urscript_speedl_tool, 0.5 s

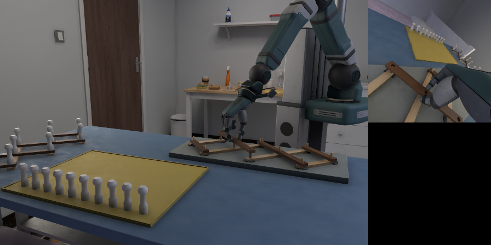R 167 284 1026, 4 99 -9, -95 1 -32, 7, tips 16 30 124, 16 61 125, 7 44 66. Base. Camera 1127, 0 22 98, 100 1 0

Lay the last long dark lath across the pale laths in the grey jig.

speedl(in_tool([-0.001, 0.002, 0.006, 0.00, 0.00, 0.00]), a=5)
rq_move(255)
set_thumb([-0.003, 0.000, 0.001])
set_index([0.000, 0.000, 0.000])
set_middle([0.000, 0.000, 0.000])
set_base([0.000, 0.000, 0.000])
